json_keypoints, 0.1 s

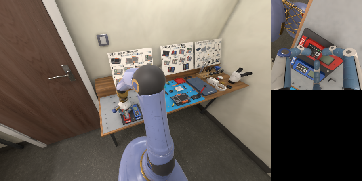R 404 70 24, -18 0 -98, 98 2 -18, 32, tips 0 -24 133, 20 12 132, -21 12 132. Base. Camera 18 124 648, 68 -23 -69, -32 -95 0
{"arm": {"points": [425.1, 70.6, 141.8, 378.2, 69.5, 28.4, 429.0, 70.5, 19.1], "thumb": [0.0, -23.9, 132.8], "index": [20.4, 11.8, 132.2], "middle": [-20.8, 11.9, 132.2]}, "base": [0.0, 0.0, 0.000]}

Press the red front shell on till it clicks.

{"arm": {"points": [425.0, 70.6, 137.6, 378.1, 69.5, 24.1, 429.1, 70.5, 14.9], "thumb": [0.0, -24.0, 132.1], "index": [20.3, 12.3, 132.5], "middle": [-21.0, 12.3, 132.5]}}
